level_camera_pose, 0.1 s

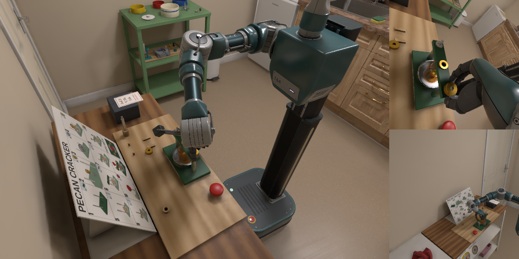R 11 613 519, 1 100 -1, 13 1 99, 35, tips 15 22 124, 24 72 125, 6 72 126, -10 40 66, -21 39 60. Base. Camera 746, 1 70 71, 100 -2 0
R503653380501600499513501599035t500500500i500500500m500500500r500500500l500500500 B500500500

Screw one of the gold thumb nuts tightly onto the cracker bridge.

R503653380500600499464501593035r500500499
